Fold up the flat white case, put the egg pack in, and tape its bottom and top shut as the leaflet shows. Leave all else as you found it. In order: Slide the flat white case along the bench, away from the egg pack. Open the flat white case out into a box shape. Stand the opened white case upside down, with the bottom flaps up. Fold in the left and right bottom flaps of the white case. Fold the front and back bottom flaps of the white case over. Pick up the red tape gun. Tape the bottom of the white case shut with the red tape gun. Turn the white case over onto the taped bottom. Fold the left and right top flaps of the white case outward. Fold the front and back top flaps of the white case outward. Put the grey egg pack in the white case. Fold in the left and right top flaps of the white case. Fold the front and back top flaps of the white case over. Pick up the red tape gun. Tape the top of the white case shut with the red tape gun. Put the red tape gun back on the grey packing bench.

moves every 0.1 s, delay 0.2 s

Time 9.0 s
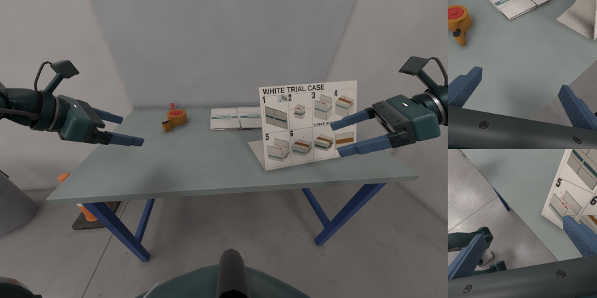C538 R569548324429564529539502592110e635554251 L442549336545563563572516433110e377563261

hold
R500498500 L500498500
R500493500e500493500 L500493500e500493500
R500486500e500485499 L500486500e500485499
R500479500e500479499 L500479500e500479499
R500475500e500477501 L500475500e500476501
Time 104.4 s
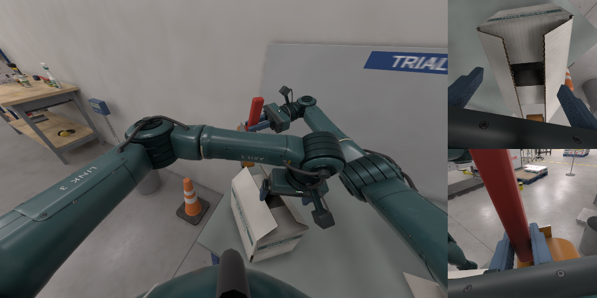C538 R524563367406526478474483595022e581560304 L545596311503597524401500512099e470544311

L500517499500500500481
L500514499
L499513499500500500490
L499512500500500500491
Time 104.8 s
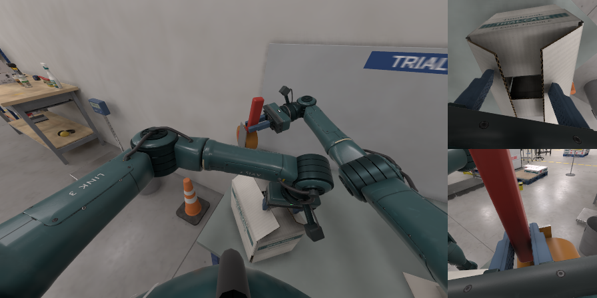C538 R524563367406526478474483595022e581560304 L545603311503597525401500512074e470547310

L499513500500500500492
L500514500
L500514500
L500513500
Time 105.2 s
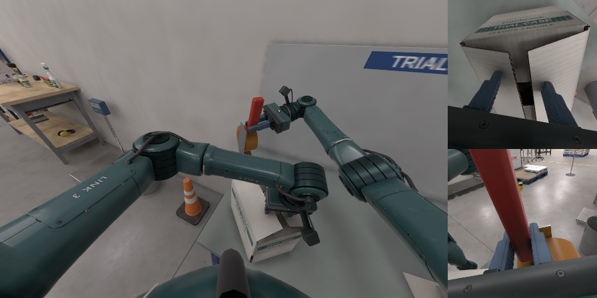C538 R524563367406526478474483595022e581560304 L545609311503597525401500512056e470550310

L499512500
hold
L499505500499500500503
L499504500499500500503
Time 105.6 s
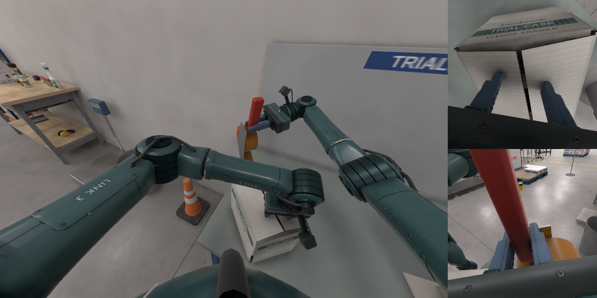C538 R524563367406526478474483595022e581560304 L545613311503597525401500512055e470552310

L499504500500500500496
hold
hold
hold
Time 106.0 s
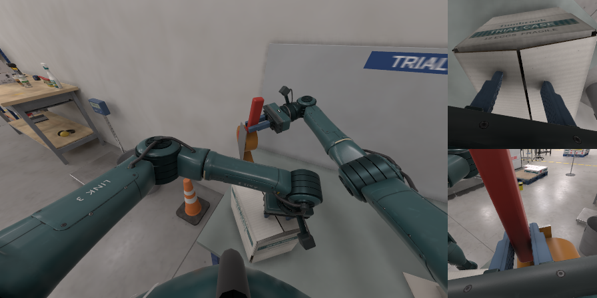C538 R524563367406526478474483595022e581560304 L545613311503597525401500512055e470552310

hold
L499504500
L499505500
L499506500
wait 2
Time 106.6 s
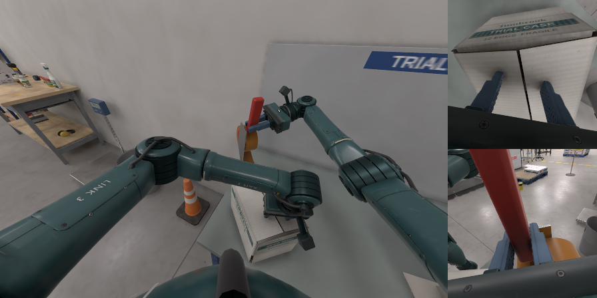C538 R524563367406526478474483595022e581560304 L545613311503597525401500512054e470552310

L499505500
hold
hold
L499504500
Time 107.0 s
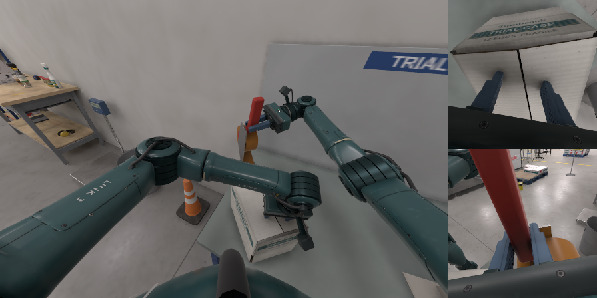C538 R524563367406526478474483595022e581560304 L545614311503597525401500512054e470552310

hold
hold
R501521498498500500500 L499504500
R501540496495501499500 L499505500
R503543490495501499500 L500506500
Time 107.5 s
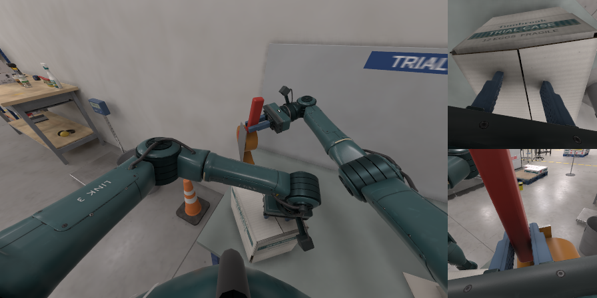C538 R524564367406526478474483595022e581561304 L545614311503597525401500512053e470552310

R504530486498500499500
R505517486 L499504500
R504505489 L499505500
R503500490499500500500
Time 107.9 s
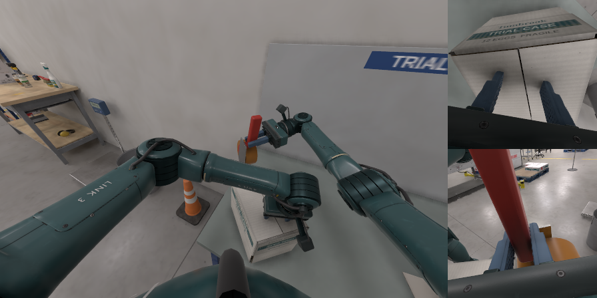C538 R525580362406526478474489596022e584571299 L545615311503597525401500512053e470553310

R503500490 L499505500
hold
R502500496 L499506501
R501500497
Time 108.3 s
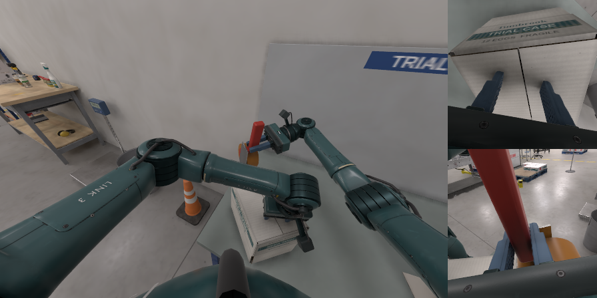C538 R526580359406526480475485596022e588574296 L546615311504597524401501512053e470553309

hold
hold
R501500499
R501498499
R500494499
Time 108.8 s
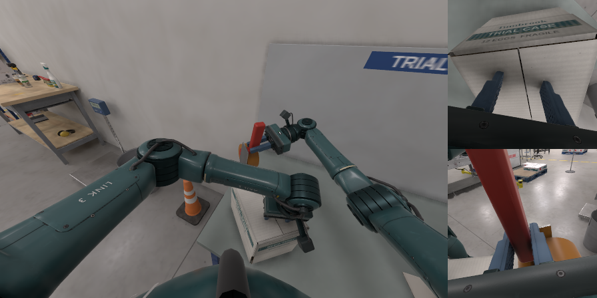C538 R526580359406526480475485596022e588575296 L546615311503597524401500512053e471553309

R501490499
R501485498
R501482498
R501480498
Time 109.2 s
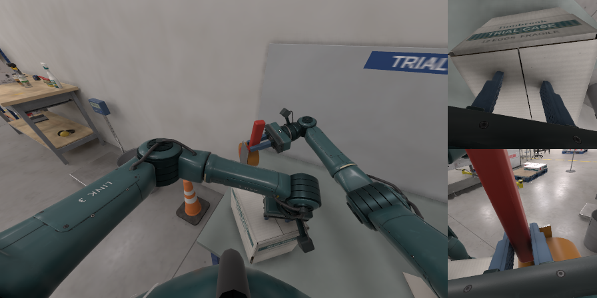C538 R526578359406526479475485596022e588573297 L546615311503597524401500512053e471553309

R501481499
R501481499
R501481498
R501484497
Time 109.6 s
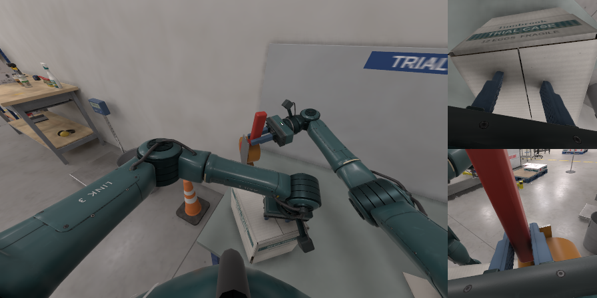C538 R526570359406526479475486596022e589571298 L546615311503597524401500512053e471553309

R502488498e505494500
R502492496
R503495493
R503500491
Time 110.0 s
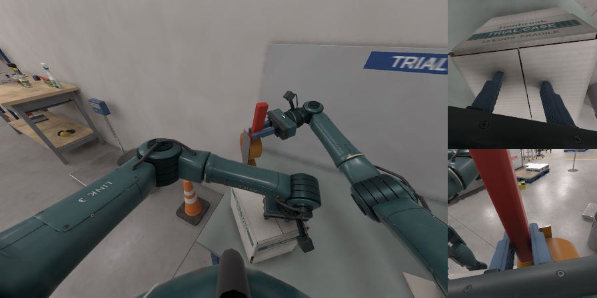C538 R526564358406526478474490596022e590569298 L546615311503597524401500512053e470553310

R503502492
R502503493
R502503495
hold
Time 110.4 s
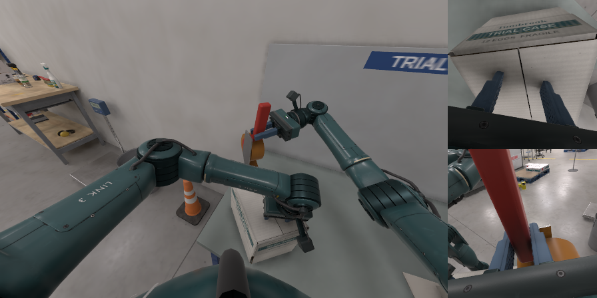C538 R527564354406526478474489596022e593572295 L546615311503597525401500512053e470553310

R501500500
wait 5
R500500501
hold
hold
R501499501
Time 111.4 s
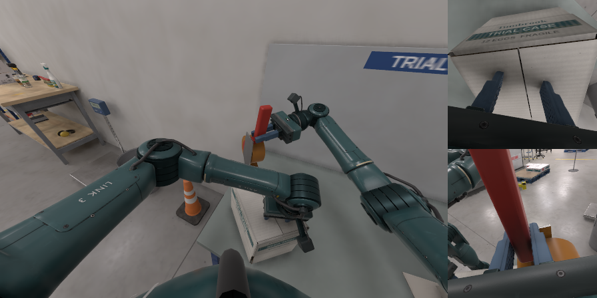C538 R528565353406526478474489596022e594572295 L546615311503597524401500512053e470553310

hold
R501501501
R500503500
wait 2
R501502501
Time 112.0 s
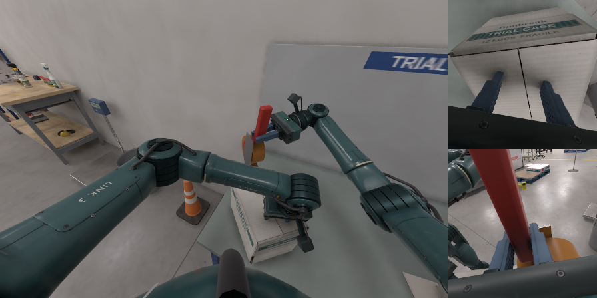C538 R528565353406526478474489596022e594572295 L546615311503597525401500512053e470553310

hold
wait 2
R502502492501500500500
R505502483502500500500
R507502477503500501500
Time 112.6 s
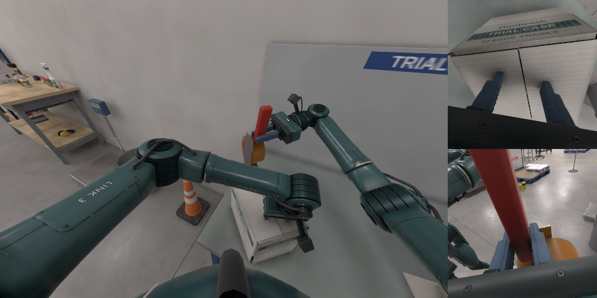C538 R528565353406525478474489596022e595573294 L546615311503597525401500512053e471553310

R508502473504500501500
R509502469506500501500
R510503466508500501500 L498504502500500500507
R509503469507499502500 L496495503500503500500
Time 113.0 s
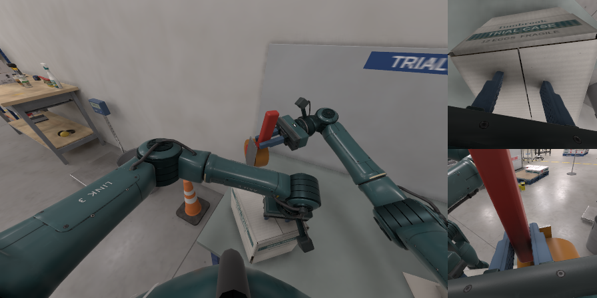C538 R531565342405525480475483595022e603579284 L546615311503597525401500512053e470553310

R507503476506499501500 L493487506501507500500
R503503487 L491487508502512499500
L489494508502516498500
L488499508503518498500
